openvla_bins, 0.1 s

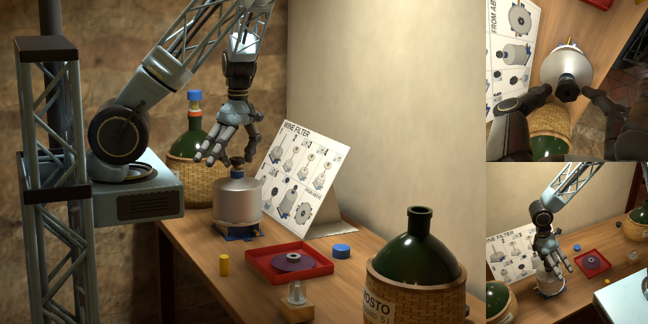R -16 -13 2069, -1 96 27, -77 17 -61, 55, tips 0 -40 176, 30 124 157, 0 38 178, -30 123 158. Camera 774, 0 -96 -27

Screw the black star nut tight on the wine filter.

129 128 128 129 92 119 93 128 128 128 128 128 128 128 128 128 128 128 128
